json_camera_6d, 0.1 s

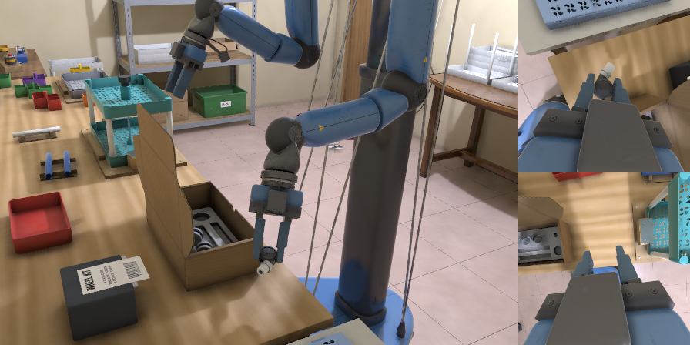R -217 -212 1272, -41 90 16, -50 -37 78, 43. L 17 151 905, -15 98 -13, -99 -15 -2, 33. Base. Camera 617, 2 -91 -42
{"right": {"position": [-0.217, -0.212, 1.272], "rotation": [-0.763, -0.242, -0.599, -0.497, -0.371, 0.784], "gripper": 0.043}, "left": {"position": [0.017, 0.151, 0.905], "rotation": [0.042, -0.128, -0.991, -0.988, -0.151, -0.022], "gripper": 0.033}, "base": [0.000, 0.000, 0.000]}

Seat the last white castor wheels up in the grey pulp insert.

{"right": {"position": [-0.217, -0.212, 1.272], "rotation": [-0.764, -0.242, -0.599, -0.497, -0.371, 0.784], "gripper": 0.043}, "left": {"position": [-0.009, 0.113, 0.927], "rotation": [0.218, 0.010, -0.976, -0.960, -0.177, -0.216], "gripper": 0.023}, "base": [0.000, 0.000, 0.000]}
